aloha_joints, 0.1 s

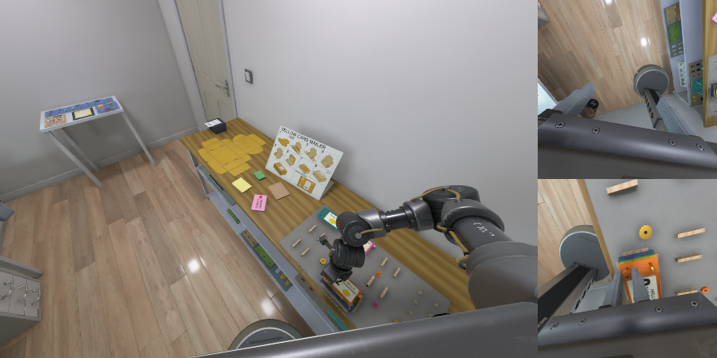R joints 60 42 -109 120 -65 -38 -50, 309 -264 85, 0 0 -100, 55 -84 0, 16. L joints -1 134 11 122 -71 41 134, 349 468 570, 0 0 -100, 0 -100 0, 110. Torso joints 923. Base. Head -7 46. Camera 130 -10 820, 69 -9 -72, -12 -99 0
[-0.013, 2.335, 0.200, 2.121, -1.232, 0.719, 2.335, 1.00, 1.054, 0.728, -1.899, 2.090, -1.141, -0.661, -0.870, 0.15, 0.923, 0.000, 0.000, 0.000, -0.124, 0.802]

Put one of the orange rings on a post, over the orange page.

[-0.013, 2.335, 0.200, 2.120, -1.232, 0.719, 2.335, 1.00, 1.045, 0.726, -1.898, 2.077, -1.130, -0.664, -0.885, 0.09, 0.923, 0.000, 0.000, 0.000, -0.123, 0.802]
